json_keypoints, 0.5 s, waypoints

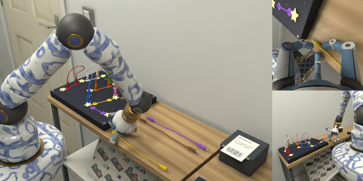R 397 -93 14, 3 58 -82, -4 -81 -58, 26, tips 0 -20 133, 18 10 133, -18 11 132. Base. Camera -247 -901 788, 59 64 -50, 72 -69 -2
{"arm": {"points": [393.0, -161.8, 112.3, 398.1, -73.9, 27.7, 396.1, -111.2, 1.2], "thumb": [0.0, -20.5, 132.7], "index": [18.4, 10.3, 132.7], "middle": [-18.3, 10.8, 132.4]}, "base": [0.0, 0.0, 0.000]}

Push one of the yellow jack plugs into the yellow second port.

{"arm": {"points": [393.6, -160.2, 101.8, 398.5, -78.6, 12.7, 397.2, -103.4, -5.0], "thumb": [0.0, -13.9, 132.8], "index": [10.0, 5.6, 132.6], "middle": [-11.0, 6.3, 132.4]}, "base": [0.1, 0.2, 0.000]}
